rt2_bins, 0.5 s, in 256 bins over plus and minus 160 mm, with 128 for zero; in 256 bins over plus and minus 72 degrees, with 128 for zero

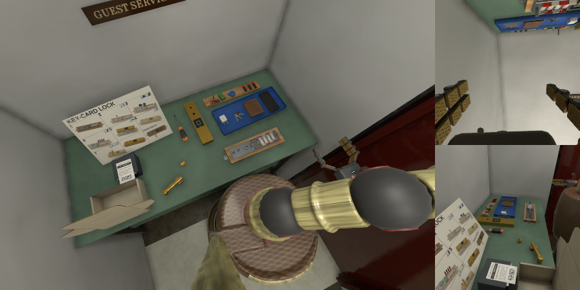R 271 -373 227, 98 17 -7, -16 99 2, 132. Base. Camera 24 166 1004, 39 -6 -92, -17 -99 -1

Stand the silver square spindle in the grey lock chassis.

0 128 128 93 128 128 128 0 128 128 128
